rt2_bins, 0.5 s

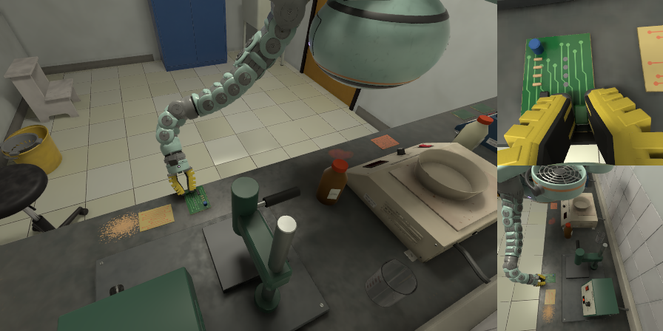R 455 349 23, -50 50 -71, 71 70 -1, 8. Camera 136 770 640, 18 -68 -71, -96 -28 3

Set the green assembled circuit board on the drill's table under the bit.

0 100 142 173 128 128 128 248
